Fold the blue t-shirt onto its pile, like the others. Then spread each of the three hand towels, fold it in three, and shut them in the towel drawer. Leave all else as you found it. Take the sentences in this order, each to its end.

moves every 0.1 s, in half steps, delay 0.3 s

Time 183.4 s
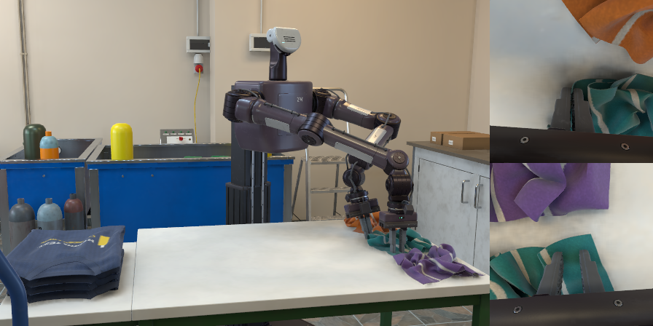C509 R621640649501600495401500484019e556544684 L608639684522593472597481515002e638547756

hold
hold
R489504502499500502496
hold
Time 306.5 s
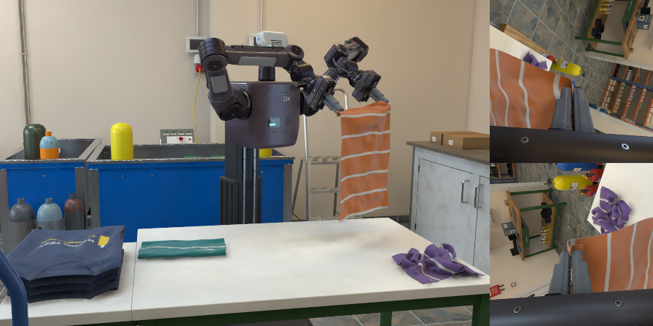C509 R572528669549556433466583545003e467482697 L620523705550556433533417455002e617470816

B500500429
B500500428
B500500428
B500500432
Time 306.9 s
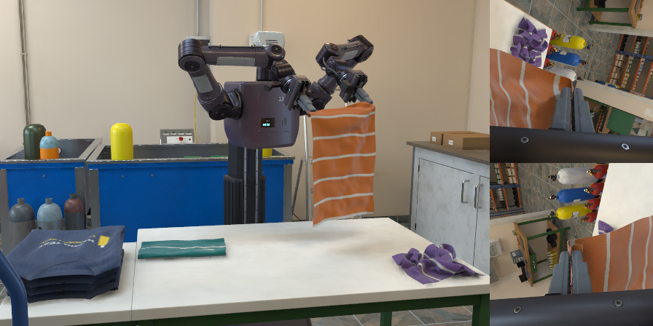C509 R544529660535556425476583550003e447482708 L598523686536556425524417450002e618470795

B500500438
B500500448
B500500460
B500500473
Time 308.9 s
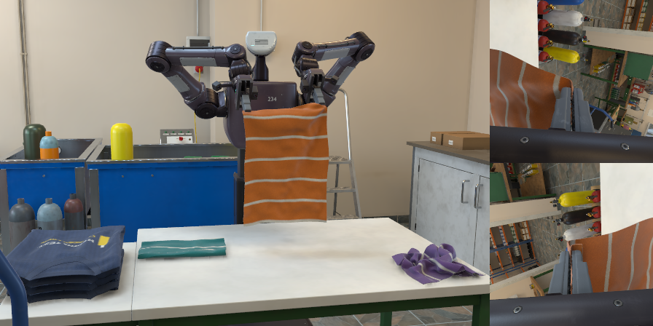C509 R501528656512556418492583555003e422483731 L560523665512556418508417445002e610470764

R512510434 L520512437e491514468
R512514438 L518514439e489514468
R512518440 L516516440e487518466
R510522440e531512475 L516520440e487520464
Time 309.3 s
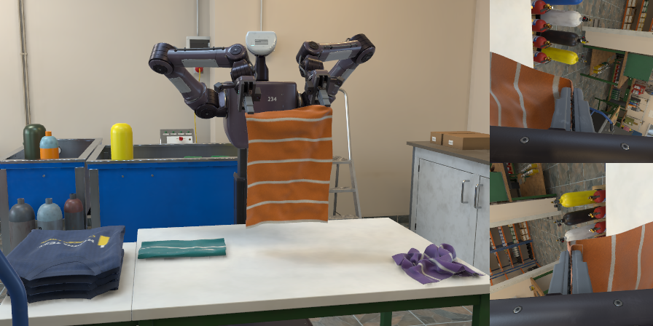C509 R503530643512556418492583556003e426485726 L564525651512556418508417444002e609473758

R508528442 L514528442500502500500e485522460
R508536446500502500500 L512536446e485528458
R505546454502502500500 L509546454502500500500e493542454
R503554460502500500500 L509554462e497546454
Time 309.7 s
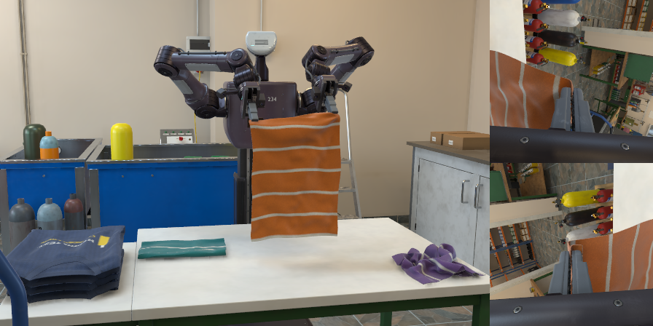C509 R506536629512556418492583556003e432487721 L567530638512556418508417444002e606477751

R503558470502500500500 L507558470502500500500e493540462
R501560484504500500500 L505560484504500500500e491532470
R495552516504500500500 L499550518504498500500e502520486
R490540550506500500500 L492538550504498500500e512506502
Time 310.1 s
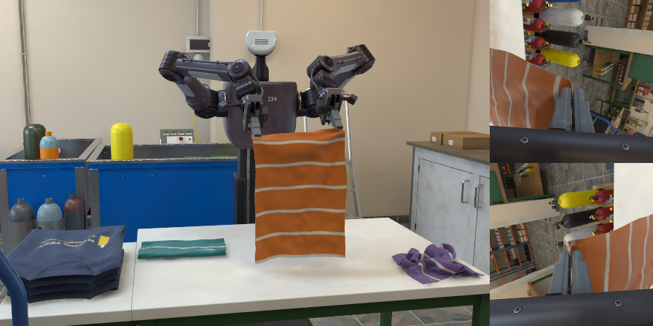C509 R507548619511558419492582557003e437493716 L568542628511558419508419443002e605485743

R488532568506502500500 L492532568506500500500e516502511
R488530570506502502500 L492532570508500500500e516502511
R490536566508500502500 L492536566508500502500e514504506
R490540560508500502500 L494538560508498502500e512504506
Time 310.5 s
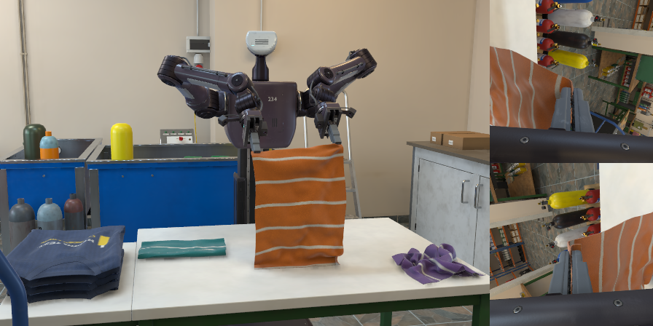C509 R506558627512561422492579560003e434495716 L567552635511561421508421440002e608487743

R490542560508502502500 L494540560508498500500e510504504
R488542560508502500500 L492540562508500500500e510506502
R490542560510500500500 L492542562510500500500e508506500
R490544560510500502500 L492544562510500500500e504508498
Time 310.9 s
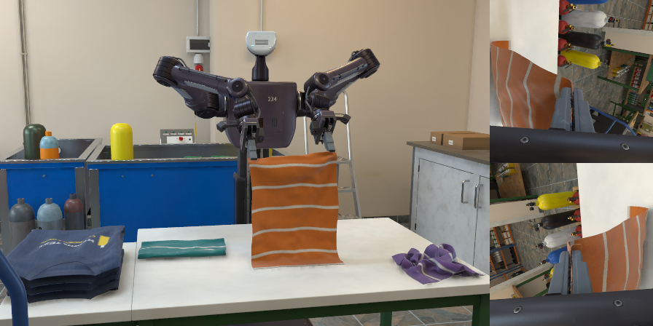C509 R504566640511565425491576564003e430496717 L565561649511565425509424435002e612487745

R490544558510500502500 L492546558510498500500
R490548556510500502500 L494548556510498500500
R492550554510500502500 L494548556510500500500
R492550552508502502500 L494550556510500502500
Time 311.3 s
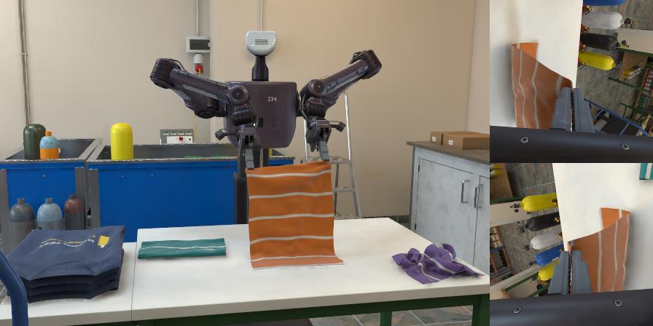C509 R503576653510570430490571570003e428498717 L563570661510570430510429430002e613489746

R490548552508502502500 L494550556508500502500e498512490
R492550552510500502500 L494550554508500500500
R492550552510500500500e506514492 L492550554510500500500
R490550552510500500500 L492552554510500500500
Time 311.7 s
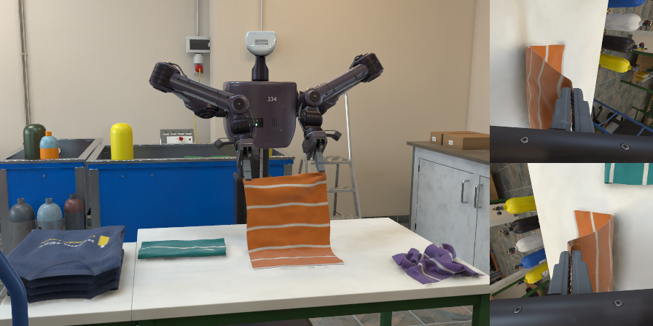C509 R501587664509575434490566574003e428502715 L562581673509575434511434426002e614491745

R492548550510500502500 L492550554510500500500
R492550550510500502500 L492550554510498500500
R492550550512500502500 L494552556514498500500e491518482
R492550550516500503500 L494552556516500503500e492518486
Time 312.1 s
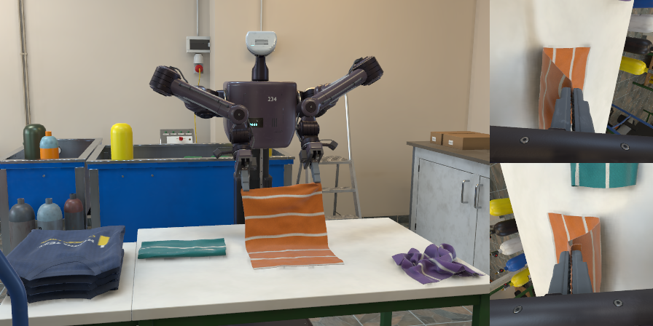C509 R499598675509580440489561579003e429505714 L560593684508579440511439421002e614495742

R492552550518500503500 L492552556518500503500
R492552550518500503500 L492554554518500503500e505540484
R492550550518500505500 L492554554518500503500e512552486
R492550548518500505500 L494552554518500503500e508546488
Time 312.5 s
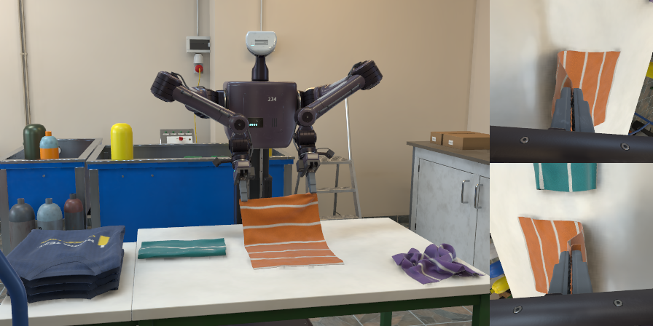C509 R498610685508586449488552585003e430510712 L558604696507586449512448415002e612499738

R492546548518500503500 L494552554518500503500
R492542550518500503500 L492550556518500503500
R492540552520500503500e508518494 L490550558520500503500
R492538552520500503500e510516494 L492548558520500503500e502542492
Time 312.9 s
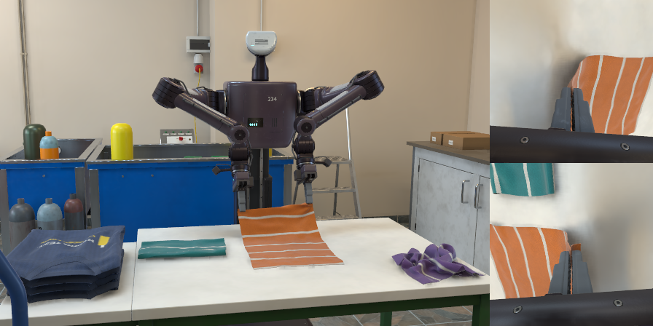C509 R497621696506592461487539591003e431516710 L557616707505592461513460409002e614509736

R492534552520500503500 L492546560520500503500e508552496
R492528550518500503500 L492544558520500503500e504546496
R493520540516500503500 L495534546516500501500e498528496
R495510524510500502500 L497518528510500500500e500518498
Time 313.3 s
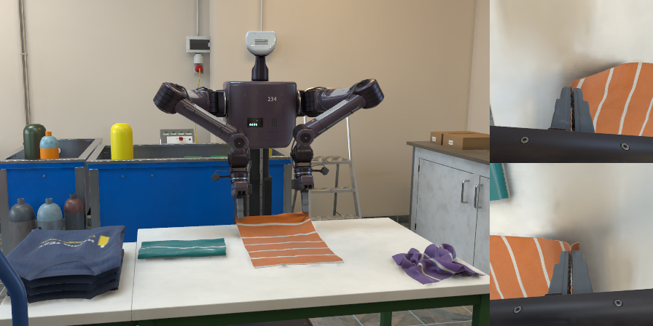C509 R495629707504597475486526596003e433520709 L555627720503597475514474404002e614518734

R498504512 L498508514e502508502
L500502506
hold
hold
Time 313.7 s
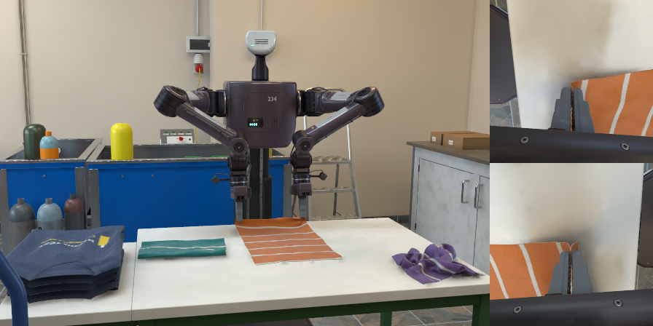C509 R494632712503598483486518597003e433522708 L554632726502598483514483402002e614523733

hold
R500504500504500500500 L502502502496500500500
R502512500508500502500 L502508502490500498500
R502518500512500502500 L502514504486500498500e498524496
R502520498514500502500 L502516504484500497500e504540504
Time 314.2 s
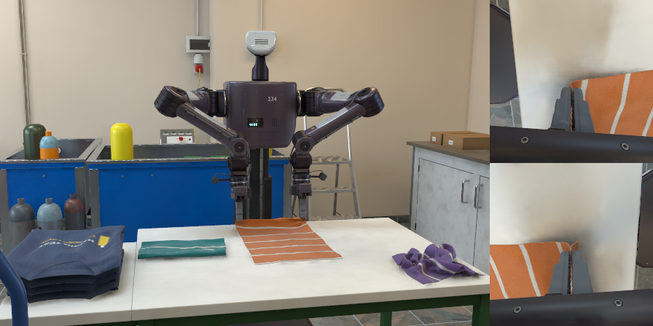C509 R494633712503599484486517598003e433522708 L554633726502598481514481403002e614523733

R502520496516500503500 L502516504482500497500e504540502
R504520496514500502500 L502516504482500497500e498538504
R502516498510500502500 L500512504486500498500e502534504
R502510500508500500510e500518500 L500506504490500498510e506530506
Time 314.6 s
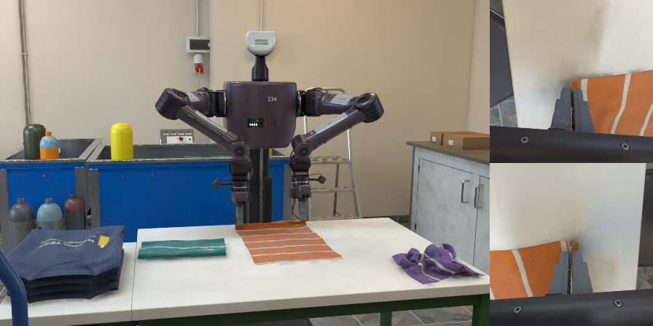C509 R495637712501600494486506599003e435524708 L554636727504595470513470406002e614530733

R500504502504500500506e494514500 L500504504496500498507
R498502504500500500512e498508502 L500502504500500500512
R498502506 L500500504
R500500508500500500509 L500498506500498500515
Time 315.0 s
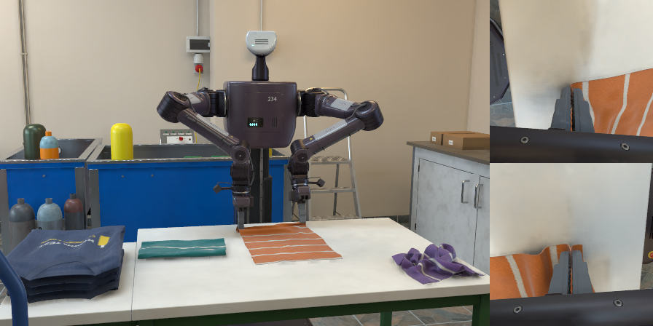C509 R495640711500600500486500599003e435527708 L555638727505593463513462408002e614536734

R500498510 L498496506
R498498510500500500507 L498496506500500500518
R498500510 L498496508
R498500510500500500505 L498496508500500500505
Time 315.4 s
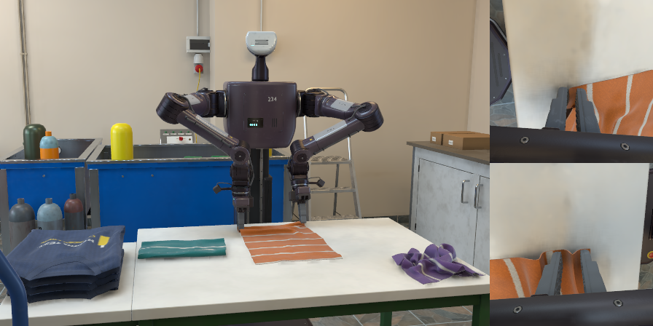C509 R495640712500600500486500599022e435528708 L555638728506593463513463408021e614536734

R500498510 L498496506
R500498510 L500498506
R500500508 L500498506
R498496506 L500496508
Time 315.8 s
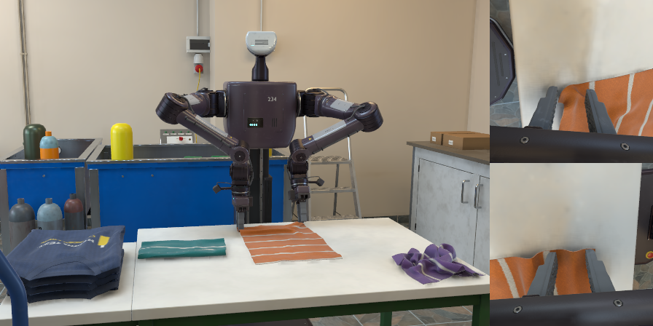C509 R495640714500600500486500599034e434528708 L554637729505593463513463408033e614536734

R498484504 L498486508504500500500
R500468502500500500504 L498474508510500502504
R502456498 L500466504520500503500
R504454490500500500505 L500464498526500503505
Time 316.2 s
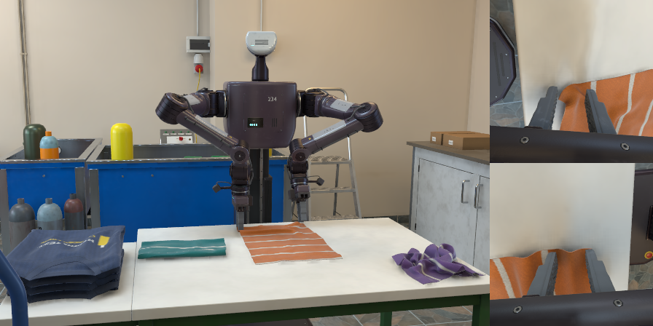C509 R495639715500600500486500599034e434527708 L554636730505593464513464408033e614536734

R507464478 L503472476524500505500
R509476464 L507484454520500503507e516470511
R511486456 L510492442518500503500
R511494454 L510496440516500503500
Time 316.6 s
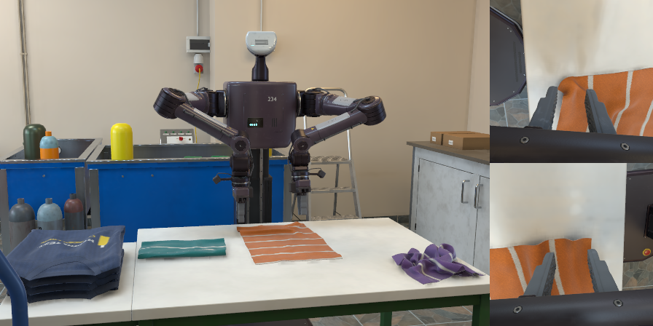C509 R495630712501600500486500599039e432522709 L554629728503598480514480403038e619529737

R512500452 L510500442514500502500
R512506452e522498493 L510506444512500502500
R510514450 L510514444510500502500
R510520450 L508520448508500500500
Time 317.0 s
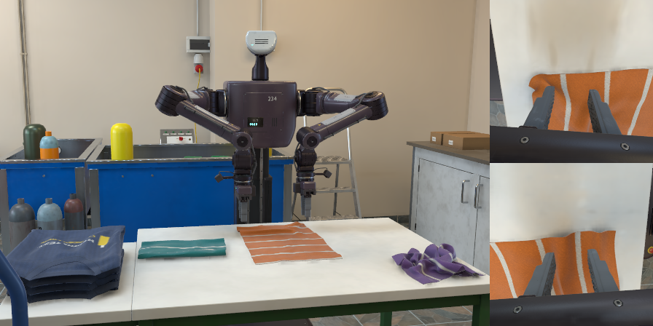C509 R498628702500600500486500599039e435521708 L557628715501600492514492401040e619526737

R507518464 L505518462506500500500
R505512478 L503512478
R502504492 L502504492
L500500500500500500500
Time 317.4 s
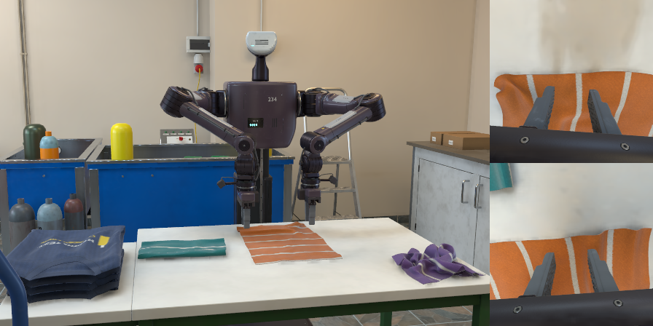C509 R500632692500600501486499599039e439523706 L558632704500600500514500401040e616528734

L500498502
hold
hold
hold
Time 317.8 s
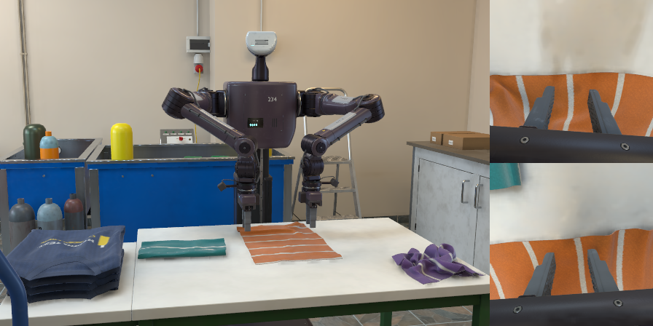C509 R500633690500600500486500599039e440523706 L559633702500600500514500401040e615528734

R498500500
L498498500
Le492494494
hold
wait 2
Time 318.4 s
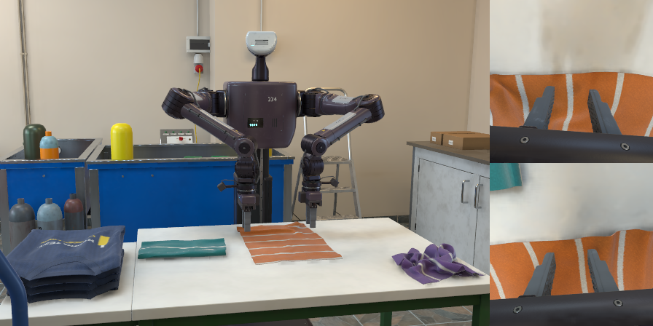C509 R500633690500600500486500599039e440523706 L559633702500600500514500401040e615528734

R502512508498500500500 L500512502
R504524514 L498524504498500500500
R504522512 L498522504
R500514504 L500516502
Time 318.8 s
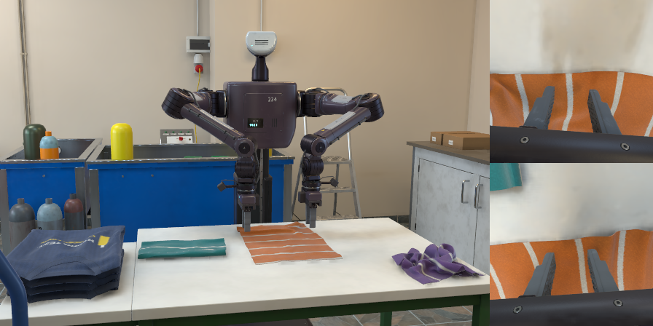C509 R500634690500600500486500599039e440524706 L558634702500600500514500401040e614528733

R498514502 L500514500
R498516502 L500516502
R500514502 L500514502
R500510502 L500510502
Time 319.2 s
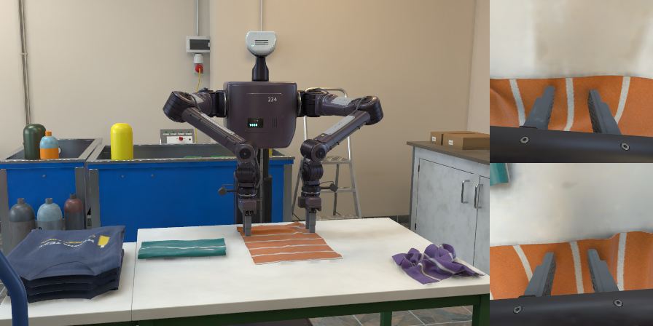C509 R501639692500600500486500599039e441527706 L558639702500600499514499401040e614531733

hold
R500506502500502500496 L500506502500500500494
hold
R500506500 L500506500
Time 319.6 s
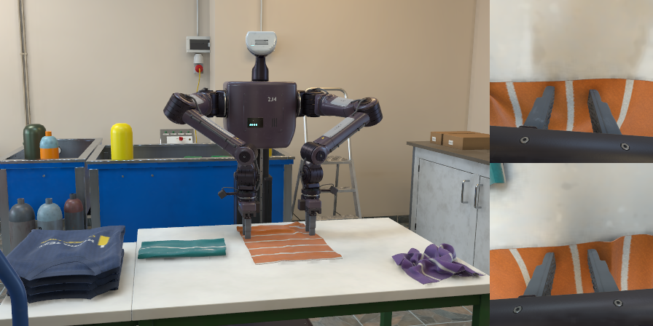C509 R501640692500600499486501599038e442528706 L558640702500600499514499401040e613532733

hold
R500506500498500500500
hold
R500506502500500500494 L500506500498500500495
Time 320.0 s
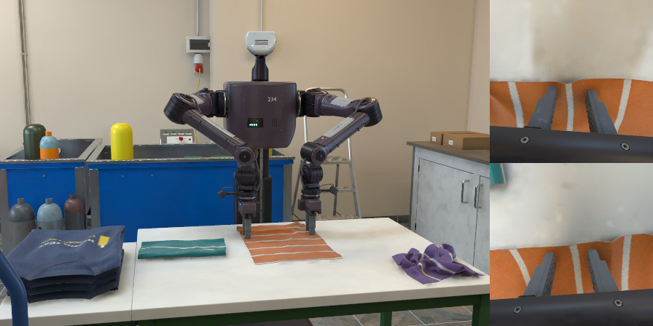C509 R501640692500600500486500599035e442528706 L558640702500600500514500401034e613532733

R500506498
R500506496498500500495 L500506496498500500494
R500506496 L500506494
R500506496500500498494 L502506494500500500495
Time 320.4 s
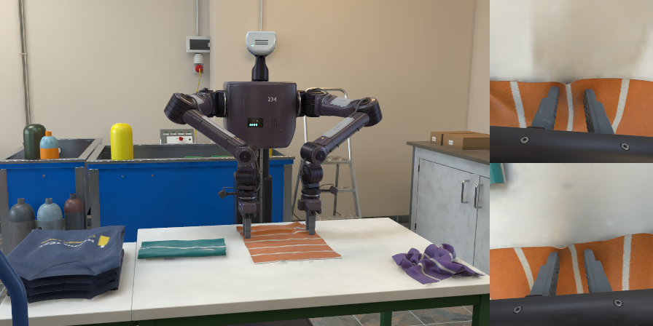C509 R501640691500600500486500599029e442528705 L558640702500600499514499401030e613532733

R500506494 L502506494
R500506494498500500495e508498498 L502506494498500500495
R500506494 L502506494
R498506494498500500495 L502506496498500500495
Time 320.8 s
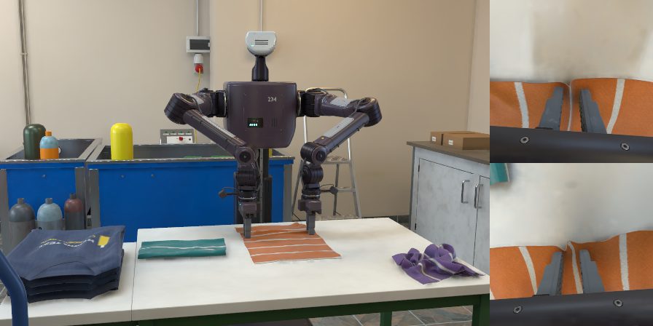C509 R501640690501600500486501599019e442528706 L558640701500600500514500401019e613532732

R498506494 L502506496
R498506494498500500497 L502504494498500500497
R498506494 L502506494
R498506496 L502506494
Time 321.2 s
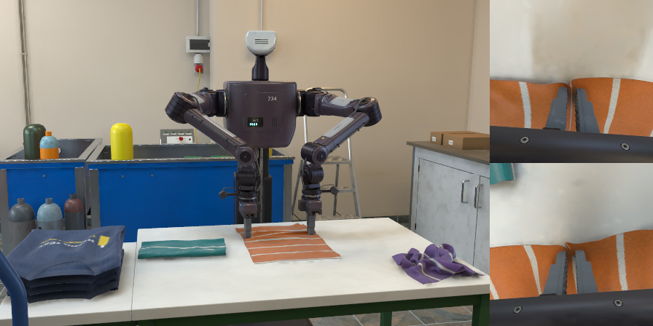C509 R501640689500600499486502599010e443527705 L558640700500600499514499401009e612532732

R498506498
L502506498
hold
hold
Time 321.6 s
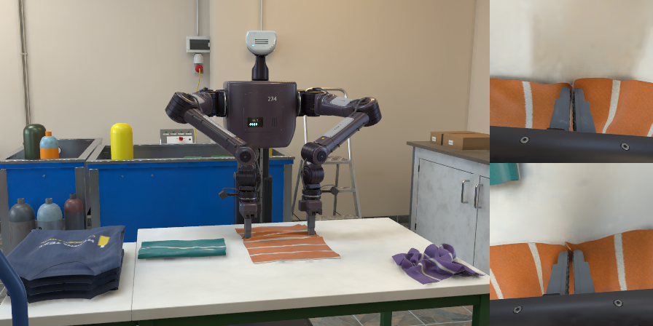C509 R502640688500600498486502599006e443527705 L558640699500600498514498401004e612532732

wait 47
R498504500 L502504500
R498500498 L502500500
R498496500 L502494498498500500495
R498488500 L502486498500500500500
R496480502502500500495 L502480500
R498478502 L502478502502500500500
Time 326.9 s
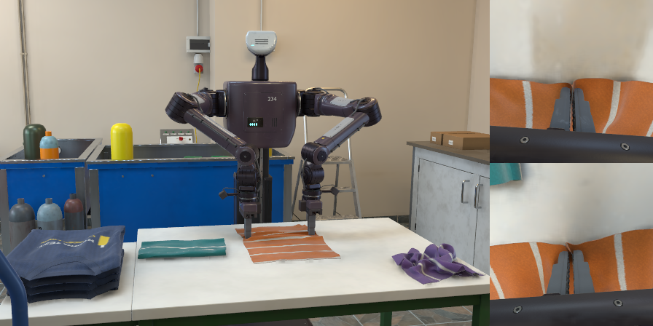C509 R502640688500600498486502599005e443527705 L559640698500600498514498401003e613531732

R500478502502500500500 L500478502
R498484502 L500484500
R498490500 L500490500502500500500
hold
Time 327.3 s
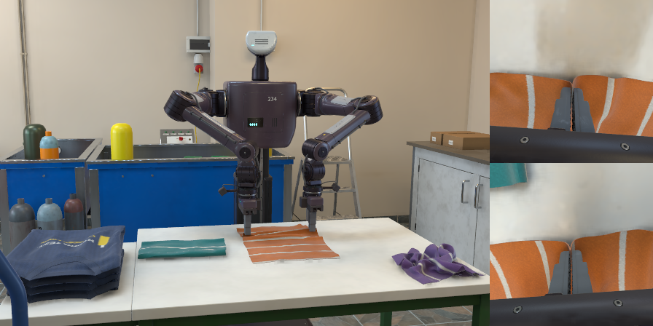C509 R501636687500600499486501599002e442525706 L559635698500600499514499401002e613529733

R500498502
hold
hold
hold
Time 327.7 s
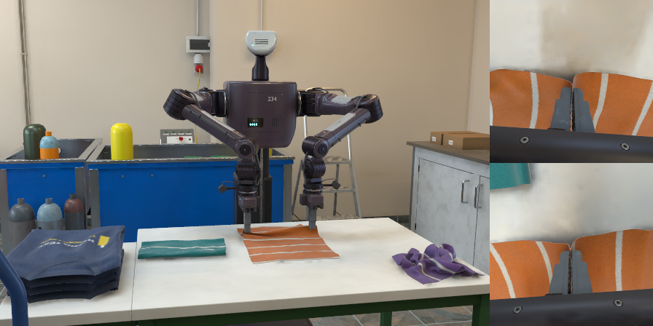C509 R501634687500600500486500599002e441524706 L559634697500600500514500401002e613529733

hold
R500484504 L500484502
R498466506 L500466502
R498448508 L500448504
R496440510e492464506 L500438506e506464506
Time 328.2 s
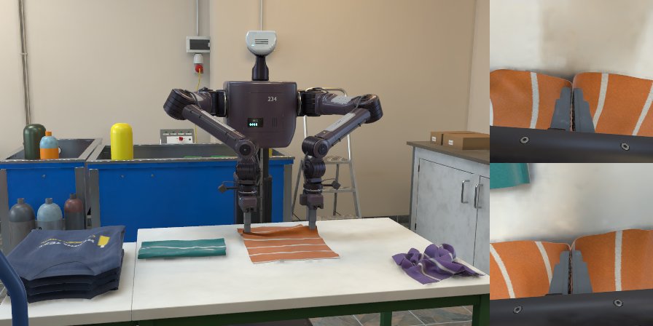C509 R501633688500600500486500599002e441523706 L559633698500600500514500401002e614528733

R496434510 L498434506
R498434510 L500434506
R498434510 L500434506e504460508
R498434510 L500434506e498448508
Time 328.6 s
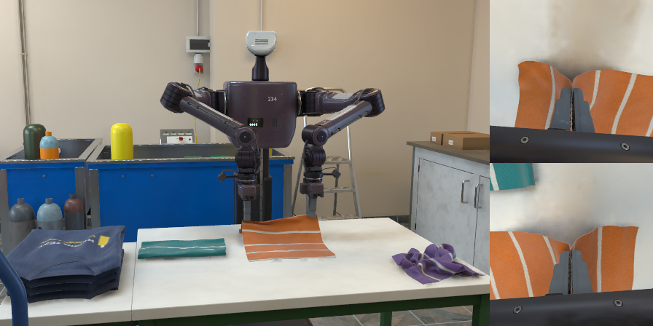C509 R500621689501600499486501599002e437516708 L559621698500600500514500401002e616521735

R498434510 L498434508e492442508
R498434510 L498434508e494442512
R498434510e498462512 L500434508e496452514
R500434510e503448516 L500434508e493452516
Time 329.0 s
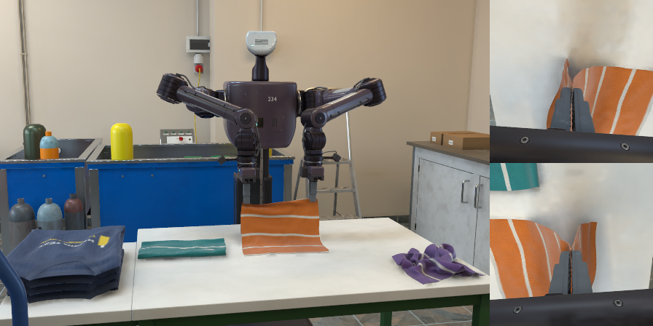C509 R500606691501600499486501599002e434509710 L559606699500600500514500401002e617510737

R500434510e501450518 L500434508e491448518
R498434510e501452520 L498434510e489446522
R498434510e503452524 L498434510e487446524
R498434510e499468518 L498434510e489454524
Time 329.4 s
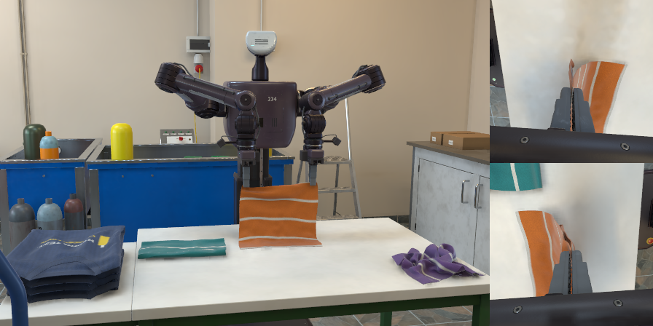C509 R500592693500600499486501599002e433499714 L559592700500600500514500401002e616498742

R498434508 L500434510e489454526
R498438508 L500438510e487456526
R500452506 L498452508
R500472504 L500472506
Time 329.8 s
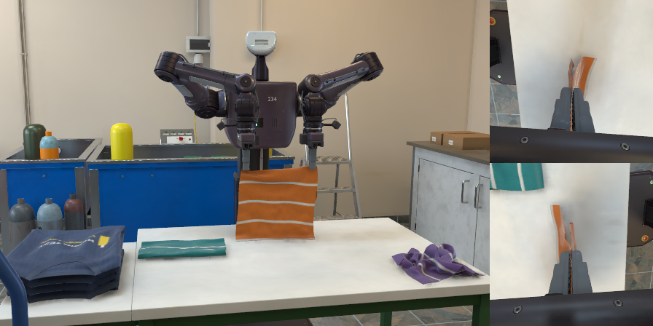C509 R500577694501600499486501599002e431490719 L559577702500600500514500401002e614487748

R500494500 L500494498
R502514494 L500512492
R502526486 L502526488
R503530482 L503530482
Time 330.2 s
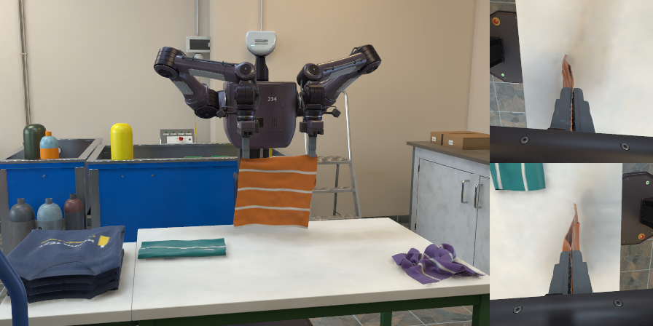C509 R500570695500600500486501599002e431488721 L558571703500600500514500401002e614483751

R503528476 L503528476
R503524474 L505522474
R505518470 L505520470
R505516468 L505518468
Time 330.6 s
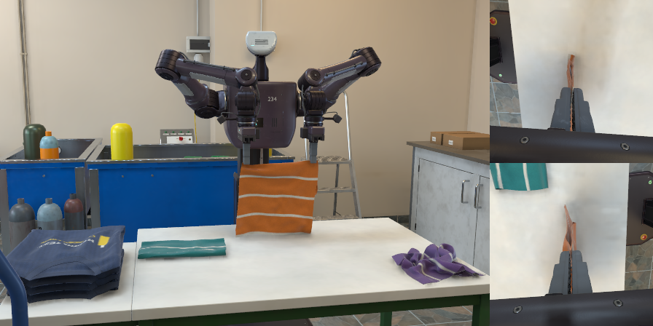C509 R500577690500600500486500599002e433491718 L559577698500600500514500401002e612486747

R505518468 L505518468
R503520470 L505518470
R503522470498500500500 L505522472496500498500
R505524472496500500500 L505524472
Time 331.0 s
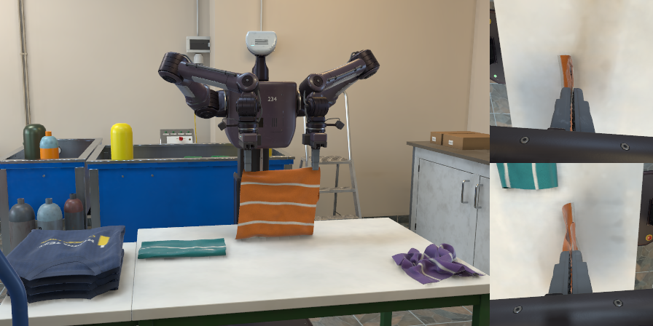C509 R501581683500600500486500599002e437493716 L560581691500600500514500401002e610489743

R505526474496500500500 L503526472496500500500
R503526474496500500500 L503526474496500500500
R503528474496500500500e518510491 L505528476496500500500
R503528476496500500500 L505528476494500500500
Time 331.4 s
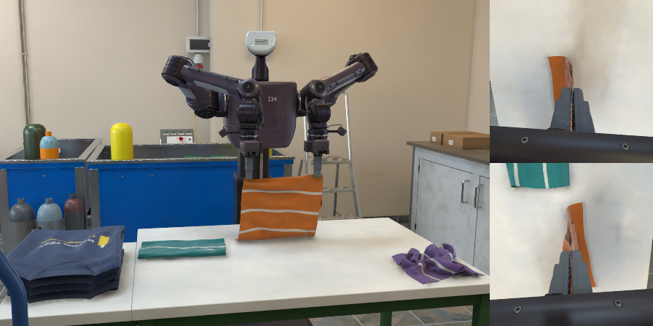C509 R502587676500600498486502599002e440496713 L561587684500600498514498401002e607492739

R505528476494500500500 L505528476
R505528476494500498500 L503528476496500500500
R503528476494500498500 L503528476494500500500
R501530476494500500500 L503528478492500498500
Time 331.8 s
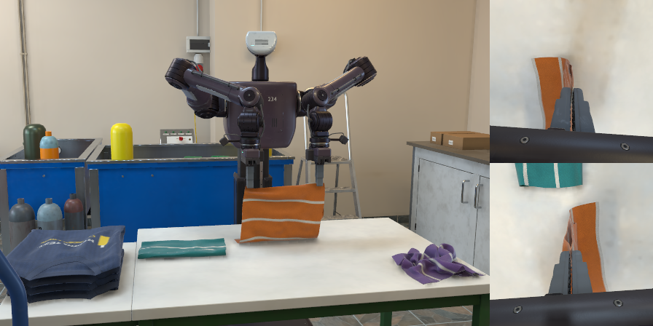C509 R503593670500600495486505599002e443499711 L562593678501600495514495401002e606495736

R503530478492500500500 L503530478492500498500
R505530480492500498500 L505532478494500500500
R505530480494500498500 L505532480494500500500
R503530480494500500500 L503528480492500500500
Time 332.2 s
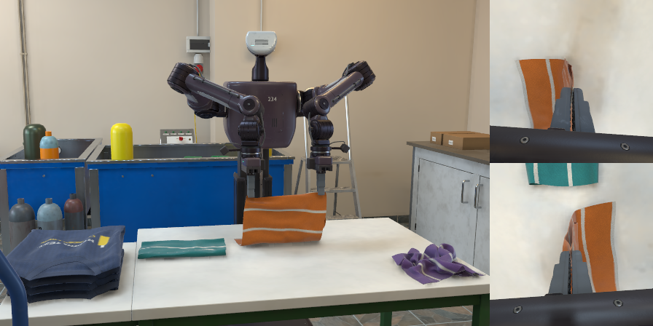C509 R504600664501600491486509599002e445503709 L563600672502600491514491401002e604500733

R500522486494500500500 L500522486494500500500e496528488
R500512494 L502514494e500528490
R500504500
R500500502498500500500 L500498502498500500500
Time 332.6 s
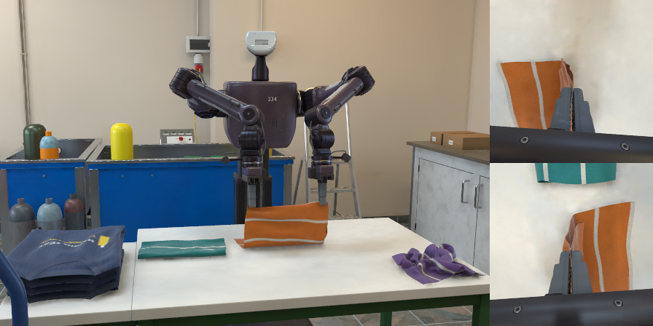C509 R504607660502599487486513598002e447506707 L563607668502599487514487402002e603504731

hold
hold
hold
hold
